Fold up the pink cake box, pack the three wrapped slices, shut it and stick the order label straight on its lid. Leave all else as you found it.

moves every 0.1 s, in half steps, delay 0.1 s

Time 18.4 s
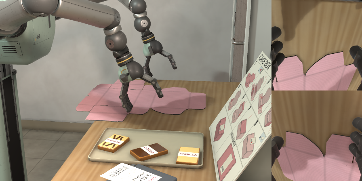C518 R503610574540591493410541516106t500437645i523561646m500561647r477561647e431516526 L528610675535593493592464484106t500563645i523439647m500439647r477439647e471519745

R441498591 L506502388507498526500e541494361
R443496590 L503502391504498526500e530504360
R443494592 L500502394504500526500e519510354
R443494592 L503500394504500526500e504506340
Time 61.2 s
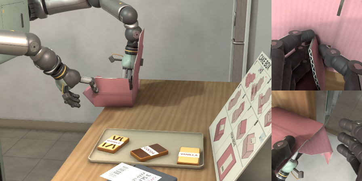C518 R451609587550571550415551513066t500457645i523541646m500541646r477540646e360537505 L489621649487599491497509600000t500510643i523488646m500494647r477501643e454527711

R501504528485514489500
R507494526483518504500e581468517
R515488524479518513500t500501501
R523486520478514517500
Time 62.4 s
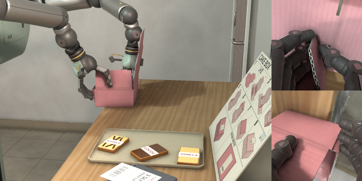C518 R463606596545587519411545501065t500458645i523541646m500541646r477544646e396519522 L489621649487599491497509600000t500510643i523488646m500494647r477501643e454527711

R504498502498498501500t500498499
R509500511494486500500r500494500
R514500517490472501500
R516502521484470509500r500494500
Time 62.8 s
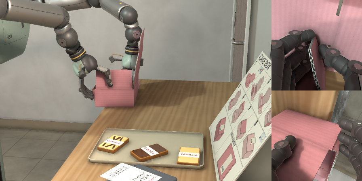C518 R464606596544588519411545496065t500458645i523541646m500541646r477543647e397519523 L489621649487599491497509600000t500510643i523488646m500494647r477502643e454527711

R515502524480474517500r500494500e552468553
R514504522478480524500
R512508516477484528500t500497501
R509510513478482527500r500493500
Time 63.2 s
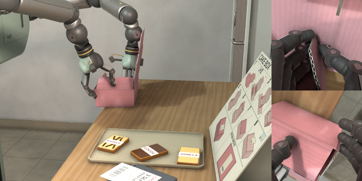C518 R466606599531594515410534474066t500457644i523541646m500541646r477543647e405513532 L489621649487599491497509600000t500510643i523488646m500494647r477502643e454527711

R507512515483478526500t500499501
R507514515486472523500
R505516514489470520500t500502500r500497500
R503516513490468519500t500504500i500498500m500498500
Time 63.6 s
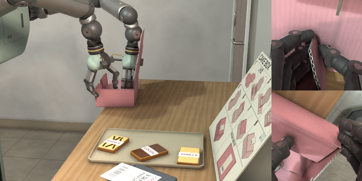C518 R468608602513599506412514455068t500454645i523541646m500541646r477541647e415510545 L489621649487599491498509600000t500510643i523488646m500494647r477502643e454527710

R501518513490468516500t500512500i500494500m500494500r500494500
R497518508494470508500t500524497i500488499m500487499r500488499
R494514502500472503500t500535491i500482497m500481497r500481497
R493510501503474500500t500531490m500481497r500482497
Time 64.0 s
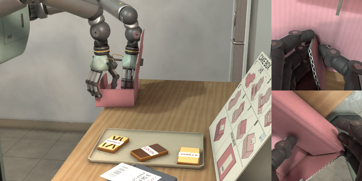C518 R467611604502600502424503435059t500462645i523535646m500539646r477539647e420509553 L489621649487599491498509600000t500510643i523488646m500494647r477502643e454527710

R496510501502472499500t500523492i500485497m500478496r500479496
R497512503502472499500t500508499i500491500m500481498r500484498e496494498
R497512503503474497500t500500501i500497500m500488499r500491499e495498494
R498514504503472497500t500497501i500503500m500499500r500501500e498506491
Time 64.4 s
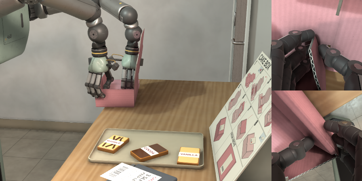C518 R465612604502600503439504421024t500488638i523518643m500530645r477526645e418509552 L489621649487599491497509600000t500510643i523488646m500494647r477502643e454527710

R498518504503470497500t500500499i500502500m500501500e500506494
R500520503502466499500t500500499i500502500m500501500r500503501
R500520500500464500500r500502501
R502522499498462501500
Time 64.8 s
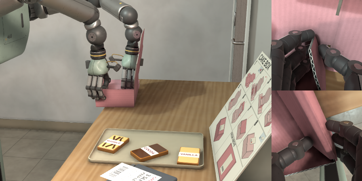C518 R464614604503600506458506409027t500486638i523522644m500531646r477527645e418508551 L489621649487599491498509600000t500510643i523488646m500494647r477502643e454527710

R503522497497462503500t500493506i500502502m500499501
R505520496497466503500t500503502i500495500m500493499r500493499
R505518496496472501500t500515496i500488498m500487498r500487498
R503512495496484501500t500526487i500483495m500484496r500483496
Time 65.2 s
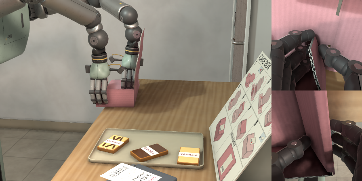C518 R465618604501600504484505401029t500482642i523525646m500529646r477529646e420509553 L489621649487599491498509600000t500510643i523488646m500494647r477502643e454527710

R502506496i500483495
R502504496497498500500t500524487i500479494m500485496r500485496
R503504495r500485496
R502504496498500501500i500480494r500486496
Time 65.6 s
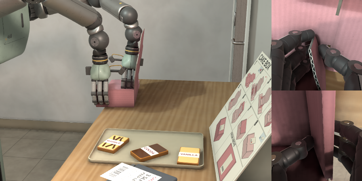C518 R465619603501600502491502400014t500490639i523522645m500522645r477522645e420509555 L489621649487599491498509600000t500510643i523488646m500494647r477502643e454527710

R503502497498500501500t500519490i500481494m500487497r500486497
R503498497i500481494m500488497r500487497
R502498496t500517491
Rt500519489i500481493m500488496r500487495
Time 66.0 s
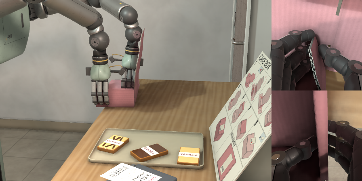C518 R465619602500600500491500400004t500496638i523517645m500517645r477517645e420509555 L489621649487599491498509600000t500510643i523488646m500494647r477502643e454527710

Rt500520488i500481493m500488496r500487495
R502500499
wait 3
R500496500
R500492500
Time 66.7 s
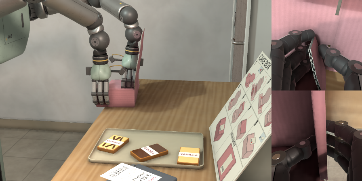C518 R465619601500600500491500400003t500495639i523516646m500516645r477516645e420508555 L489621649487599491498509600000t500510643i523488646m500494647r477502643e454527711

hold
Rt500522487i500480492
hold
hold
hold
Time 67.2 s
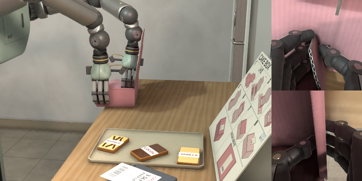C518 R465618601500600500491500400003t500495640i523516646m500517645r477517645e420508555 L489621649487599491497509600000t500510643i523488646m500494647r477502643e454527711

R499504498
R499510498
R499512498
R499514498
R499512498t500522486i500479491
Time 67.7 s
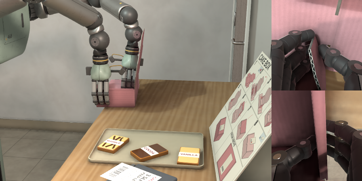C518 R465619601501600500491500400003t500496640i523516646m500517645r477517645e420509555 L489621649487599491498509600000t500510643i523488646m500494647r477502643e454527710

R497508497t500520487i500480491m500489496r500487496
R499504496t500518489i500481492m500490497r500489497
R498500494t500513493i500486495m500493498r500492498
R498498494t500505497i500495498m500498499r500497499
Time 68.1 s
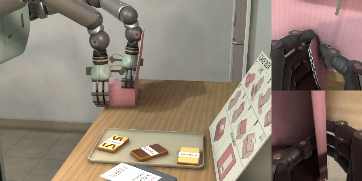C518 R465619601500600500491500400004t500495640i523516646m500517646r477517646e420509555 L489621649487599491498509600000t500510643i523488646m500494647r477502643e454527710

R499492493t500501500i500500501m500500499r500500499
R499476493t500501500i500501500m500501500r500501500
R499460496t500502499
R502452499r500501500
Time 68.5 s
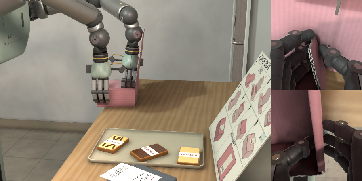C518 R465616600500600501491501400008t500492642i523516646m500517645r477517646e419507554 L489621649487599491498509600000t500510643i523488646m500494647r477502643e454527711

R503448497i500501500m500501500
R503448497t500500498i500504500m500504500r500504500e485468507
R504454502i500501500m500502500r500502500
R514470522t500496498i500504500m500504500r500504500
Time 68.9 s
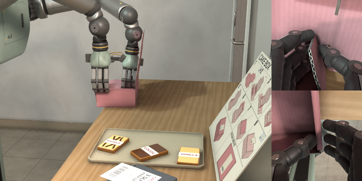C518 R466605600500600501491501400010t500491641i523519646m500519645r477519646e416501554 L489621649487599491498509600000t500510643i523488646m500494647r477502643e454527711

R521490540t500488502i500505500m500506500r500506500
R515508532t500486504m500505501r500505501
R506516513t500488504
R500520500m500500501r500500501
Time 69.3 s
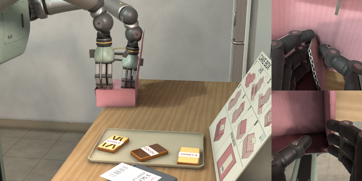C518 R469603606500600500491500400025t500481643i523523646m500524646r477524646e418500560 L489621649487599491498509600000t500510643i523488646m500494647r477502643e454527710

R499524498t500495502m500501501r500501501
R499524498t500497501
R499524498i500502501
Rm500503502r500504502
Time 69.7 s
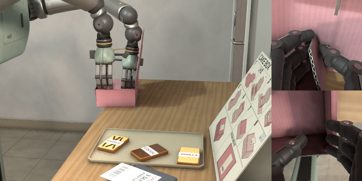C518 R469604606501600500491500400029t500476645i523522645m500522645r477521645e419501561 L489621649487599491498509600000t500510643i523488646m500494647r477501643e454527710

Ri500504502m500505502r500505502
Rr500507502
Ri500506503m500507503
R498518491m500508503r500508503
R498520491i500507503m500509503r500509503
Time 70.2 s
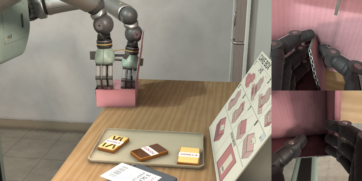C518 R469605607501600500492500400028t500475645i523521646m500521646r477521646e419501561 L489621649487599491498509600000t500510643i523488646m500494647r477501643e454527710

Ri500508502m500509502r500509502
Rm500510502r500510502
Ri500508502
Rm500510502r500510502
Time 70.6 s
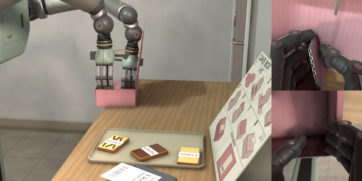C518 R469605608501600500492500400029t500475645i523522647m500522647r477522646e419501561 L489621649487599491498509600000t500510643i523488646m500494647r477501643e454527710

Ri500509502m500511502r500511502
R498520486i500509501
R498522486i500509501m500511502r500511502
R497522484i500509501m500511502r500511502
R497522484m500511502r500511502
hold
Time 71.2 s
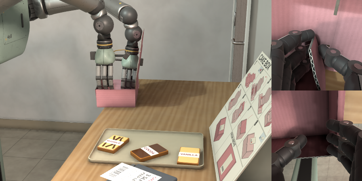C518 R469605608501600500492500400030t500475645i523523647m500523647r477523646e420501562 L489621649487599491498509600000t500510643i523488646m500493647r477501643e454527710

Rm500512502r500511502
R497512484501502502500t500499500i500509502r500512502 L494522505501498502500t500494498i500503499m500505498r500501500
R497484484503506500500i500509501m500512501 L487522506501494489500t500499500i500501500m500501500
R497460484503516500500t500498500i500510501m500513501r500513501 L481520506499490477500t500501500i500499500m500499500r500499500
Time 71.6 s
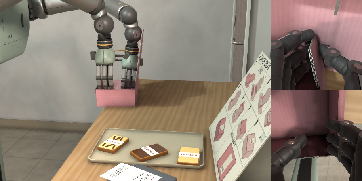C518 R469606608500600499492499400031t500475645i523523647m500524647r477524647e420501562 L489621649488599491498509600000t500510643i523488646m500493647r477501643e454527711

R496466490502528499500i500509501m500512501r500511501 L478516506499490480500
R498486501502534499500t500498500i500499500m500500499r500499500 L479510503499492487500r500501499
R498496504502538499500i500495499m500493499r500492499 L486504502i500499500r500501499
R500498503502538499500t500500499i500497499m500498499r500497499 L491496502499498498500t500504501i500497500m500497501r500499499
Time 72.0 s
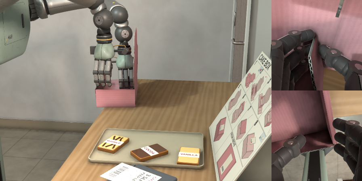C518 R470600606500600500474500404044t500473645i523532648m500535648r477535648e418500560 L487621649504599489493511599000t500510642i523487646m500493646r477499644e453527720

R500500503500538500500t500498500i500497499m500495500r500495499 L493484501t500509502i500492501m500492501r500492500
R500498506500538500500i500499500m500497500r500498499 L497472500500500500500t500506501i500497500m500494500
R498498504500538500500 L497466500t500509502i500495501m500492500r500489502
R500500503500538500500t500497500i500501500m500500499r500501500 L497464500t500507501i500498500m500496500r500491502e496476495
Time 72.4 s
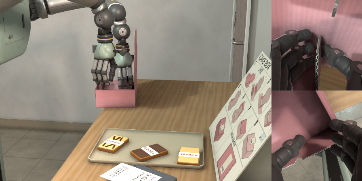C518 R470600607500600500447500415040t500472645i523528647m500529647r477529647e418502559 L486618650504599489492511599012t500516644i523482646m500487647r477493644e453525721

R500500503500538500500r500501500 L497464500t500509501i500494501m500494500r500490502e493464492
R500500503500538500500i500502500m500501500r500502500 L497462500t500504500i500496500e492462494
R500498503500538497500t500498500m500501500 L498462501t500504500i500493500m500494500r500492501e493472495
R498498504500538497500t500498500i500502500m500502501r500502500 L498464501i500496500m500496500e496482495
